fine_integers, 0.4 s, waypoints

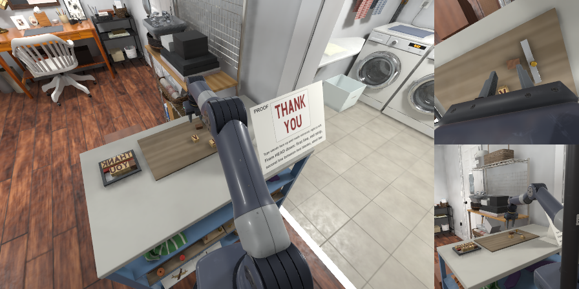R 765 91 88, 26 6 -96, 22 -98 0, 44. Base. Head -12 47. Camera 20 137 688, 67 -14 -73, -21 -98 0
76544,9121,8765,-30623,-3423,-4136,4384,0,0,0,-2078,8205

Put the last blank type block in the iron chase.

77309,7651,7169,-30781,-2464,-4142,4384,6,-1,-1,-2055,8205
